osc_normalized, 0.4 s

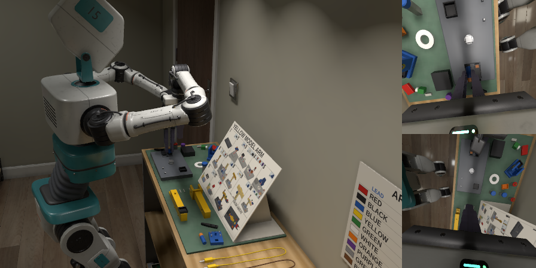R 394 -131 1026, 0 1 -100, 96 -27 0, 0. L 464 90 851, 0 0 -100, -96 26 0, 13. Base. Camera -361 -1463 1706, 50 77 -40, 85 -53 3

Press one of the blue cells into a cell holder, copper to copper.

[0.000, 0.000, 0.000, 0.000, 0.000, 0.000, 1.00, 0.000, 0.000, 0.000, 0.000, 0.000, 0.000, 0.55, 0.000, 0.000, 0.000]
